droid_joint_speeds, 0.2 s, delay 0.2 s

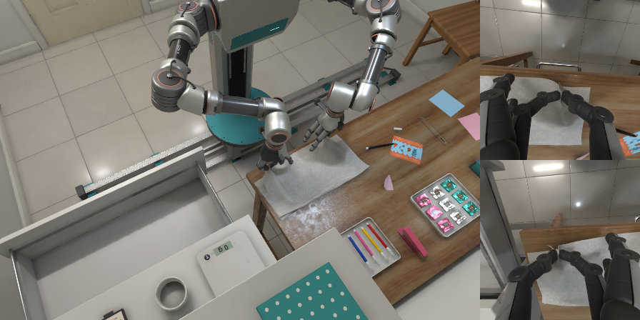R joints 100 39 -108 103 95 -79 -28, 610 -235 792, 0 -3 -100, -2 100 -3, 0, tips 0 -11 144, 23 78 145, 0 4 145, -23 80 145. L joints 106 8 -123 69 -64 70 143, 599 23 792, 0 3 -100, -1 100 3, 0, tips 0 10 141, 23 -78 145, 0 -6 141, -23 -79 145. Torso joints 528. Base. Camera 1056 -612 1857, -43 24 -87, 48 88 1

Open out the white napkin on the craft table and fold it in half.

[0.00, -0.01, 0.00, -0.01, 0.00, 0.00, -0.01, 1.00, 0.000, 0.000, 0.000, 0.000, 0.000, 0.000, 0.000, 0.000, 0.000, 0.000, 0.000, 0.000, 0.00, 0.00, 0.00, -0.01, 0.00, 0.01, -0.01, 1.00, 0.000, 0.000, 0.000, 0.000, 0.000, 0.000, 0.000, 0.000, 0.000, 0.000, 0.000, 0.000, 0.001, 0.000, 0.000, 0.00]
